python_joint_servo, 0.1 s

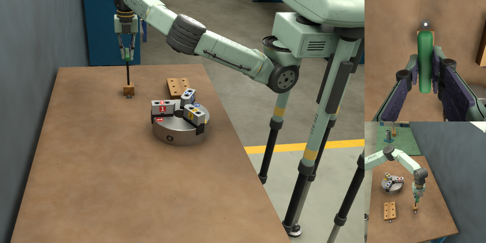R joints -13 114 88 79 66 96 23, 719 -279 993, 0 0 -100, -100 1 0, 17. Torso joints 618. Base. Camera 745 1013 1544, -16 -82 -55, -99 16 5
arm.servo_j([-0.223, 1.997, 1.541, 1.375, 1.158, 1.681, 0.396])
arm.gripper.move(0.017)
torso.move(0.618)
base.move(0.000, 0.000, 0.000)

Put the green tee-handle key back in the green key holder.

arm.servo_j([-0.224, 1.994, 1.542, 1.378, 1.160, 1.678, 0.395])
arm.gripper.move(0.000)
